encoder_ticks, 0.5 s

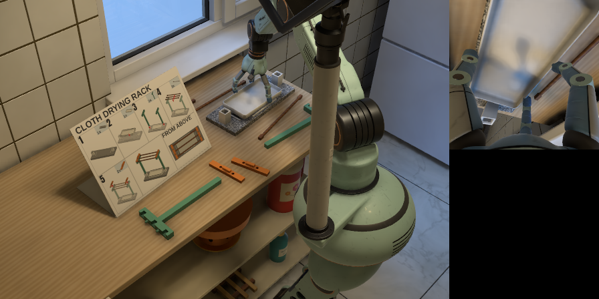R joints 26 55 77 9 41 -35, 557 -262 54, 8 4 -100, 100 4 9, 118, tips 0 -86 144, 45 34 149, -46 35 149. Torso joints 317. Base. Camera -539 1036 1289, 51 -54 -67, -73 -69 0
2349,2674,2921,2155,2519,1644,118,0,-86,144,45,34,149,-46,35,149,317,0,0,2048

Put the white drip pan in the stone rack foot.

2334,2701,2877,2100,2558,1703,103,0,-64,151,38,20,149,-39,19,149,317,0,0,2048
